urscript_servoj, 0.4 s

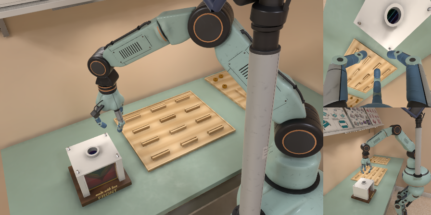R joints -43 32 83 -6 58 37, 405 385 211, 1 1 -100, 99 15 1, 54, tips 0 -35 146, 30 18 146, -30 18 146. Torso joints 273. Base. Camera -340 584 876, 69 -37 -62, -49 -87 -4
servoj([-0.7535, 0.5628, 1.4511, -0.1124, 1.0197, 0.6543])
rq_move(158)
set_thumb([0.000, -0.035, 0.146])
set_index([0.030, 0.018, 0.146])
set_middle([-0.030, 0.018, 0.146])
set_torso([0.273])
set_base([0.000, 0.000, 0.0000])

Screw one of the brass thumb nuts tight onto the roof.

servoj([-0.5814, 0.4883, 1.6348, -0.1039, 0.8980, 0.2975])
rq_move(157)
set_index([0.030, 0.017, 0.146])
set_middle([-0.031, 0.017, 0.146])
